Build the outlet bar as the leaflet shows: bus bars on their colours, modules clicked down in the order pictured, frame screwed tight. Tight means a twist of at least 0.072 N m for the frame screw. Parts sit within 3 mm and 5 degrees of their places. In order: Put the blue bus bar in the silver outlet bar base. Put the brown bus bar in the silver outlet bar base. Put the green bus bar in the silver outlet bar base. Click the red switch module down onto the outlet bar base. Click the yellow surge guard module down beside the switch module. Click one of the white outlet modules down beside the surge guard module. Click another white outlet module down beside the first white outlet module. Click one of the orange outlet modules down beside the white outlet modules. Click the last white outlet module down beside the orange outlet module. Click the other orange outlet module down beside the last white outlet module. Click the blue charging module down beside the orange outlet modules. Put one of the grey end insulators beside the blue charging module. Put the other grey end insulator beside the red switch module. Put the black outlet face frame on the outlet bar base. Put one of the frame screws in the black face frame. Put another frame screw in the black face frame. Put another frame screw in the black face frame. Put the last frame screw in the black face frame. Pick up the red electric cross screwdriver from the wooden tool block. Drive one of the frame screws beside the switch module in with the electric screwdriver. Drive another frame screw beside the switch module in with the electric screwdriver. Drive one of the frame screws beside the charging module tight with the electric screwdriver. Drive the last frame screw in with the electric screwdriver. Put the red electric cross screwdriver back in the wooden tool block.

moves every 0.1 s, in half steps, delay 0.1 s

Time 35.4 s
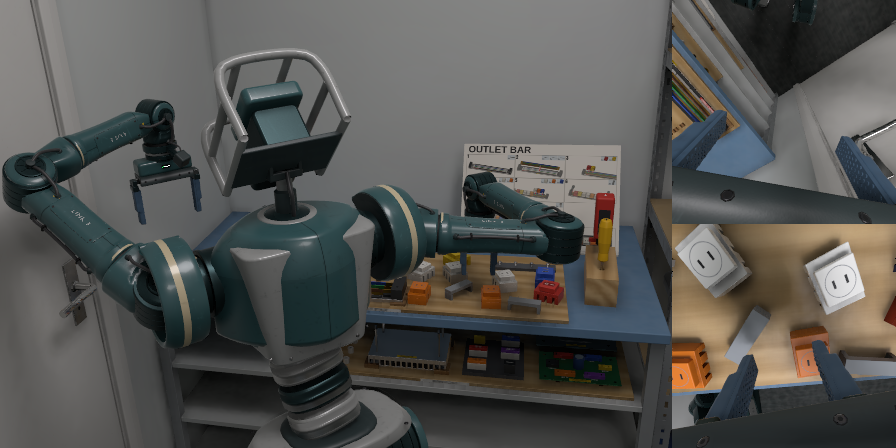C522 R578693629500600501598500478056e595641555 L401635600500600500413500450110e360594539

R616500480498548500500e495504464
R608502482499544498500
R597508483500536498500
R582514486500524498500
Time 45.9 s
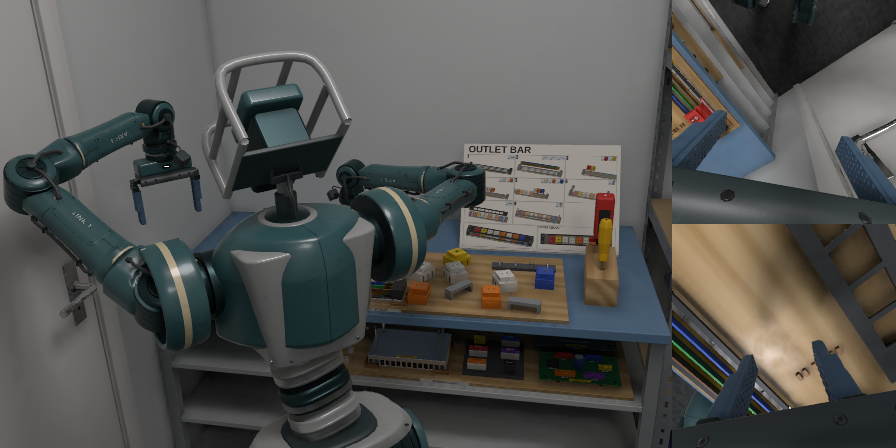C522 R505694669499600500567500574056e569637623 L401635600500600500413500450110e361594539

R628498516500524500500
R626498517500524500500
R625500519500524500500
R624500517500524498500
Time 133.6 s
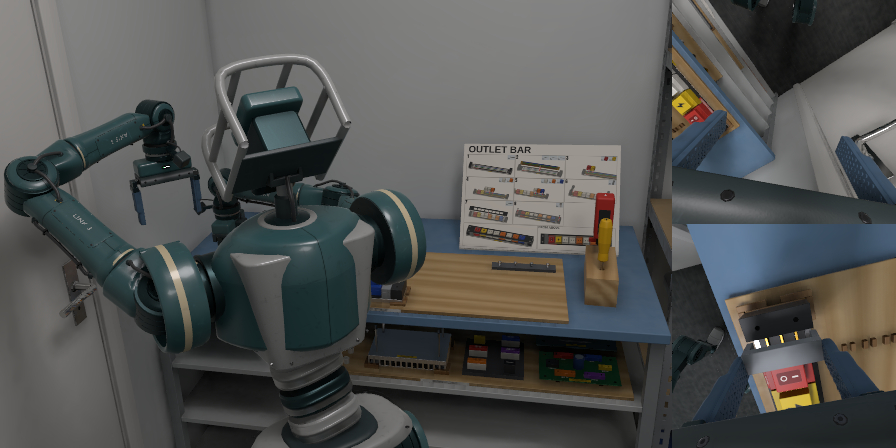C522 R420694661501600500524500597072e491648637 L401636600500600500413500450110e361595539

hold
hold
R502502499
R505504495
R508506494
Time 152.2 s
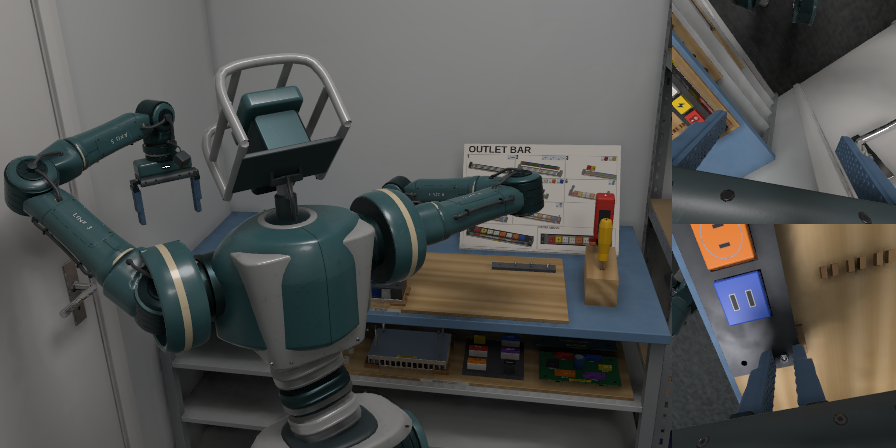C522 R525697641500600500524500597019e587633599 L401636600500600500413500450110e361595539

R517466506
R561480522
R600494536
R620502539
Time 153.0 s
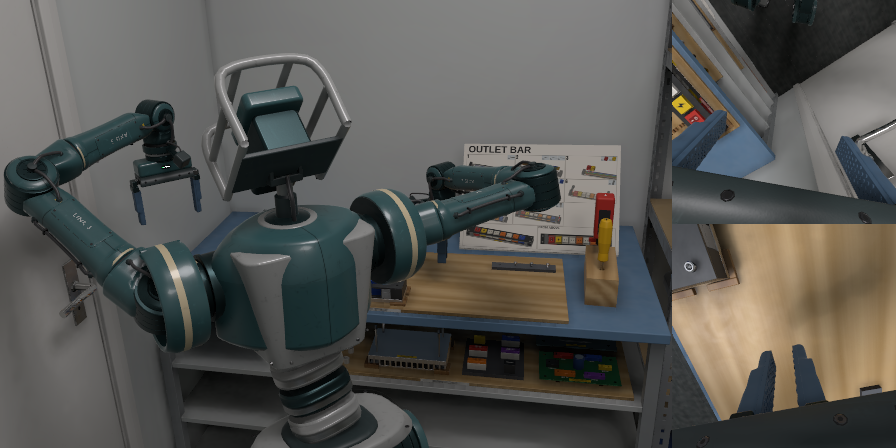C522 R559693652500600500524500597019e592625585 L401636600500600500413500450110e361595539

R622502541e500502502
R620504541e498512514
R612510539
R598520535
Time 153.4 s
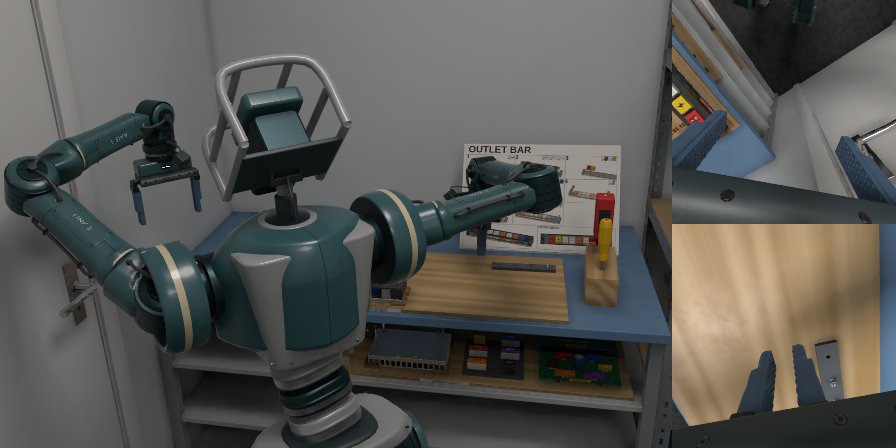C522 R585693661499600500524500597019e591627587 L401635600500600500413500450110e361595539

R581530529
R562536524
R541534517
R520520509
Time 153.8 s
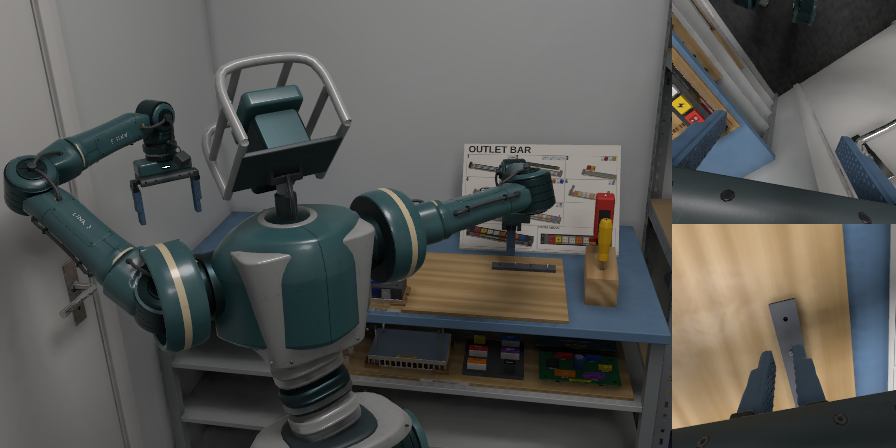C522 R601700666499600500524500597019e590630594 L401636600500600500413500450110e361595539

hold
hold
hold
hold
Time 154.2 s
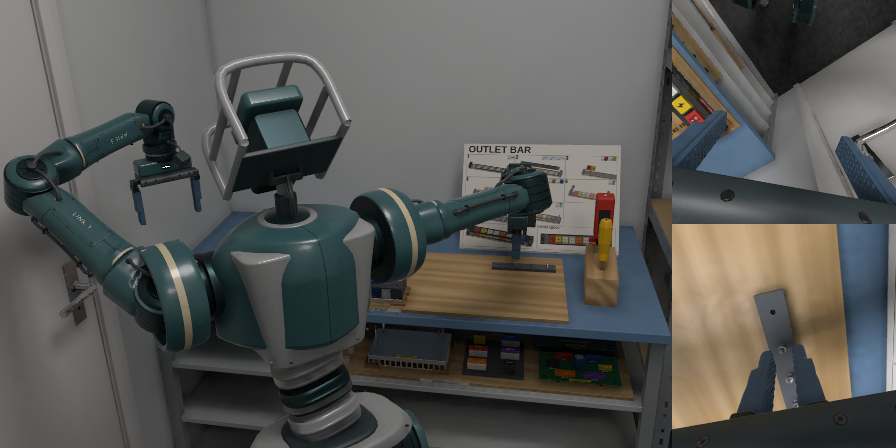C522 R602701667500600500524500597019e589631594 L401636600500600500413500450110e361595539

R499514498
R499528498
R499526498
R498514500
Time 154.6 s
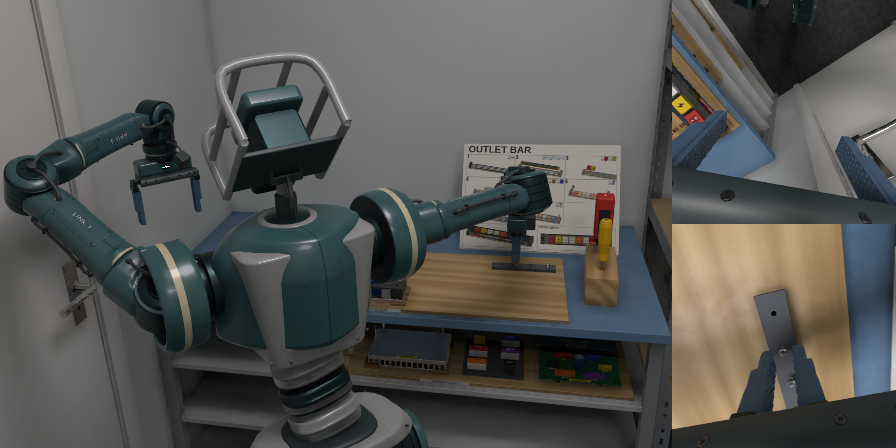C522 R602705667500600500524500597019e589631595 L401636600500600500413500450110e361595539

hold
R500502500
R500500500500500500481
R500500500
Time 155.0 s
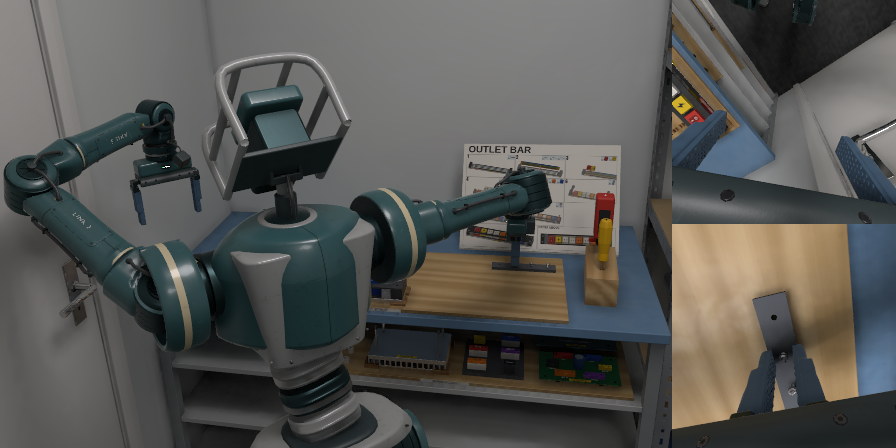C522 R602706667500600500524500597019e589631595 L401636600500600500413500450110e361595539

hold
hold
hold
hold
R500488500
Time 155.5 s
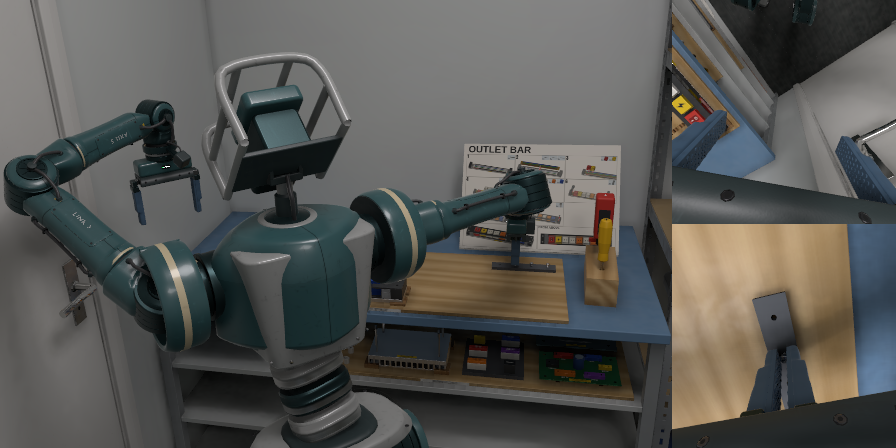C522 R602706667500600500524500597008e589631595 L401636600500600500413500450110e361595539

R500476500
R500460500
R494448499
R465440485
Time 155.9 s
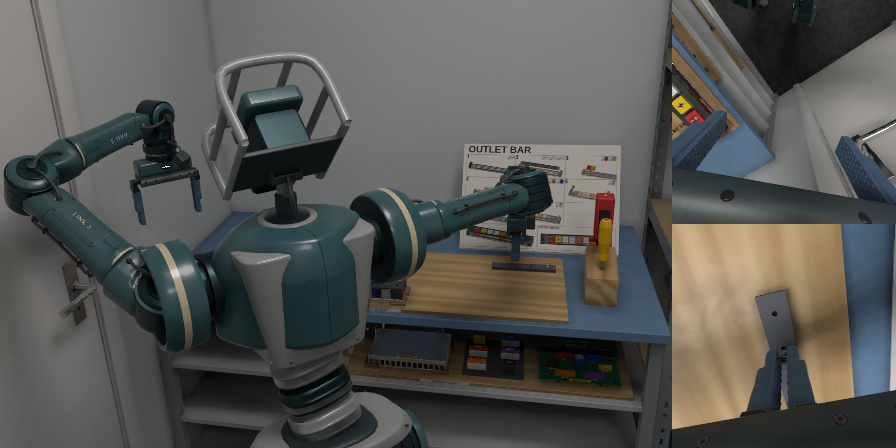C522 R602701667500600500524500597008e590630594 L401636600500600500413500450110e361595539

R430440468
R404458455e512478452
R395480451e510490459
R389494449
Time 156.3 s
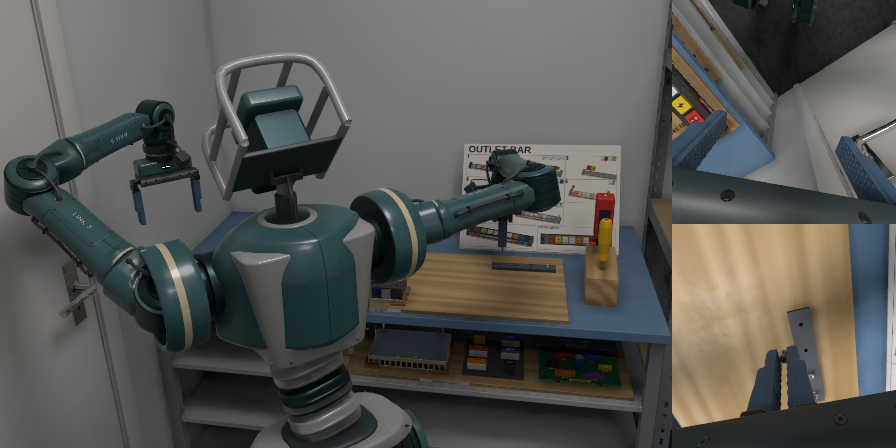C522 R587689660501600501524499597008e592625583 L401636600500600500413500450110e361595539

R387500449
R387502449
R387502449
R387502449
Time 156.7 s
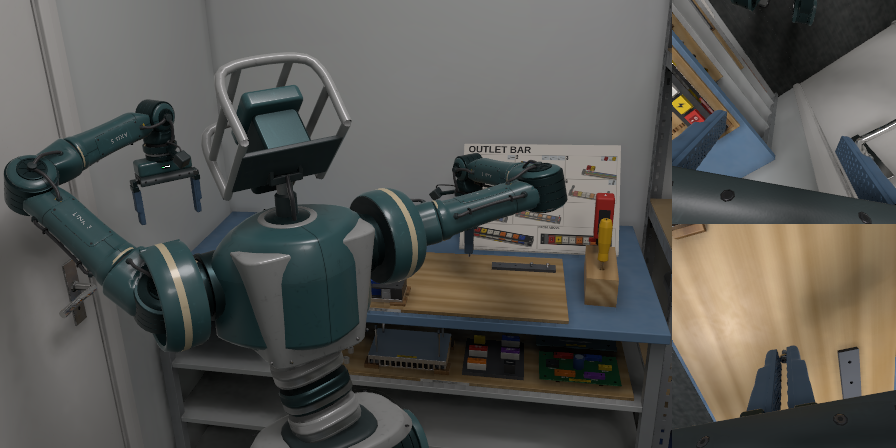C522 R564689649501600501524499597008e593623580 L401636600500600500413500450110e361595539

R387502449e498510516
R389502449e495518530
R394502453
R406506457
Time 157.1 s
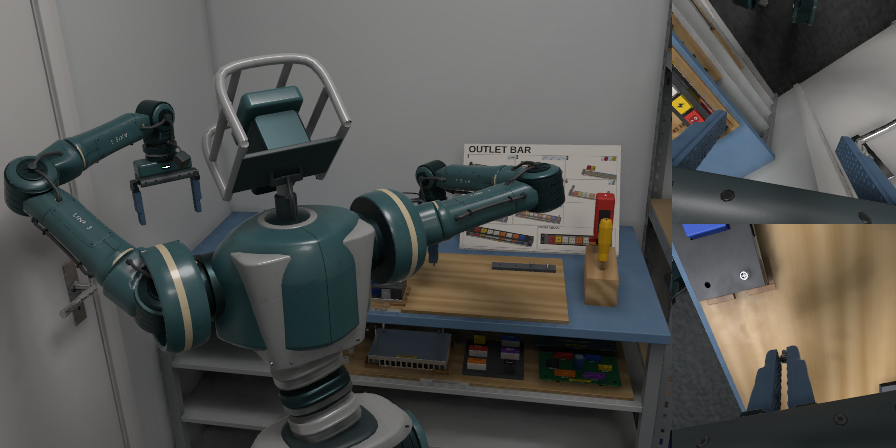C522 R541689639501600501524499597008e592625585 L401636600500600500413500450110e361595539

R419512461
R436520469
R452524478
R472518489
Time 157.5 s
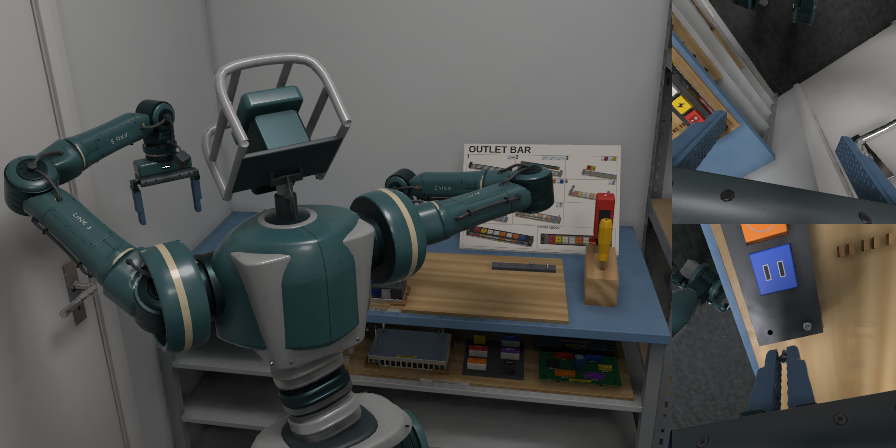C522 R525692632500600501524499597008e589629594 L401636600500600500413500450110e361595539

hold
hold
hold
hold
R500502502
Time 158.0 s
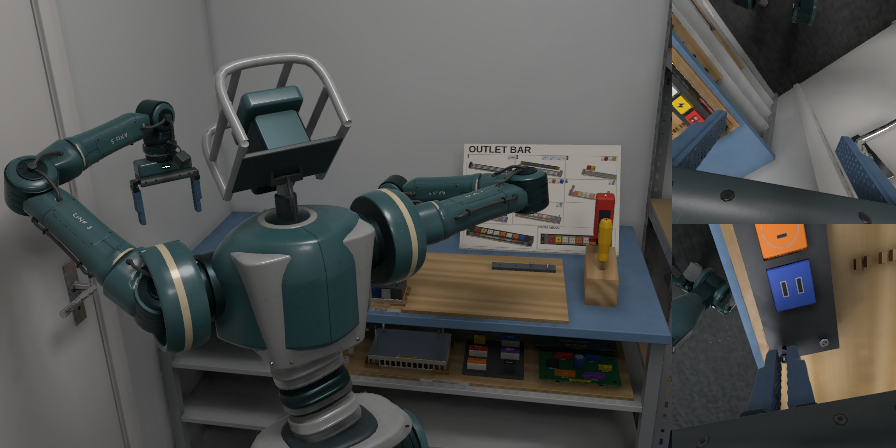C522 R522693631500600500524499597008e589630595 L401636600500600500413500450110e361595539

R500506502
R500510500
R500512500
R500512498
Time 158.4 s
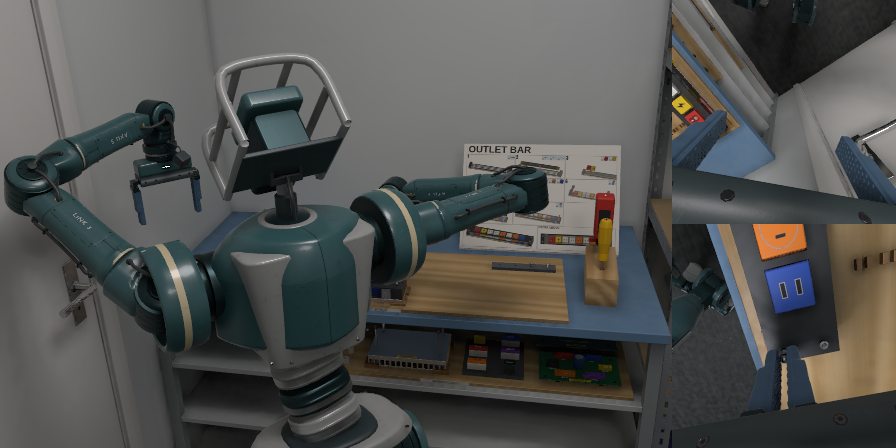C522 R522695631500600501524499597008e589630596 L401636600500600500413500450110e361595539

R500512498
R500512500
R500512502
R500510500
